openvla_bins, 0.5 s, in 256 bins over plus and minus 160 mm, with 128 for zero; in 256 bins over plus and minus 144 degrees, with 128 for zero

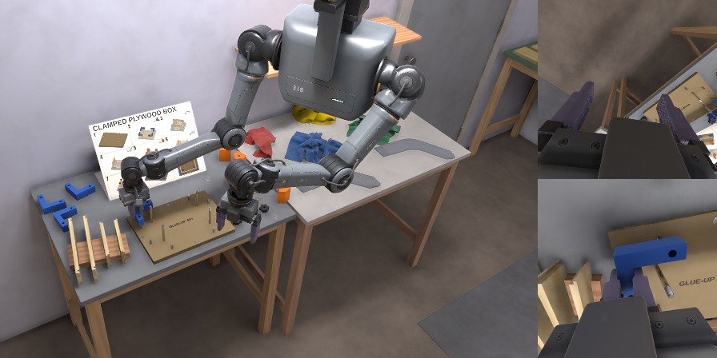R -482 126 1883, -9 76 64, 83 -30 47, 19. L -90 149 1474, -9 76 64, -91 -32 26, 94. Base. Camera 1420, 8 -76 -64

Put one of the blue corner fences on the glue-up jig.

126 143 142 128 128 128 1 128 128 128 128 128 128 255 128 128 128
